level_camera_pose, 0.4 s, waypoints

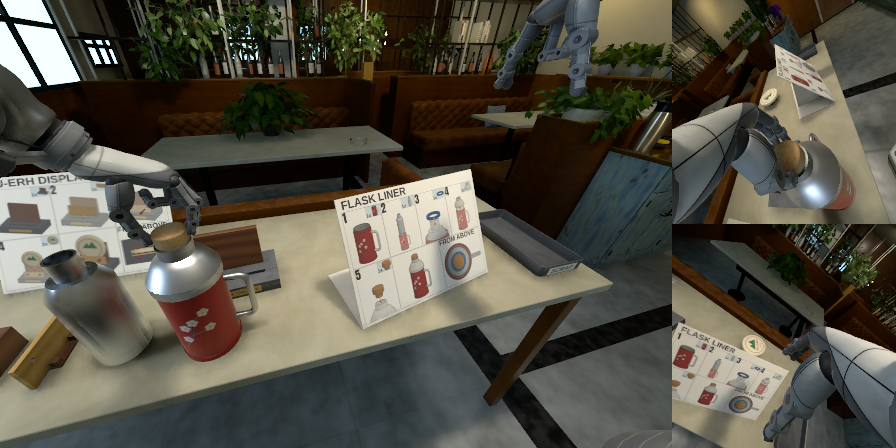R 315 31 454, 0 100 0, -26 0 97, 104, tips 9 -10 133, 26 112 135, 7 113 135, -10 44 71. L -274 236 336, 0 100 0, -77 0 -64, 43, tips 14 -21 134, 26 -80 135, 7 -80 135, -11 -44 67. Base. Camera 520, 0 55 84, 100 0 0
R579508364500600500474500597104t500500500i500500500m500500500r500500500 L432559334500600500423500436043t500500500i500500500m500500500r500500500 B500500500

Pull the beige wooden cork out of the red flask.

Ri499500500 L431547335500600500423500436028t502479495i499512498m499511497r500499495
